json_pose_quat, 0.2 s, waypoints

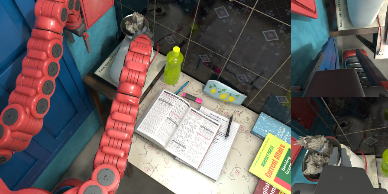R 886 36 340, 76 38 -52, 9 -86 -50, 7. L 677 224 330, 0 0 -100, 0 -100 0, 80. Camera 255 -371 1250, 36 23 -90, 55 -83 1
{"right": {"position": [0.886, 0.036, 0.340], "rotation": [0.254, -0.870, 0.069, -0.417], "gripper": 0.007}, "left": {"position": [0.677, 0.224, 0.330], "rotation": [0.001, -1.000, 0.000, 0.001], "gripper": 0.080}}

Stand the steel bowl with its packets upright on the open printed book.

{"right": {"position": [0.876, 0.022, 0.340], "rotation": [0.250, -0.869, 0.077, -0.421], "gripper": 0.000}}
